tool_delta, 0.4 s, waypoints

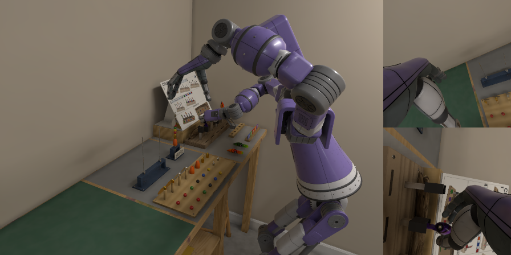R 106 588 1534, -18 53 83, -98 -8 -16, 36, tips 14 21 125, 24 72 126, 6 72 126, -10 42 60. L 2 248 862, 0 100 0, 98 0 -22, 96, tips 15 12 123, 21 -106 124, 4 -106 125, -13 -107 122. Base. Camera 711, 1 38 92, 100 -3 0

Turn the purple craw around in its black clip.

R501501498500500500502t501499500i500501500m500501500r500499506 B500500500
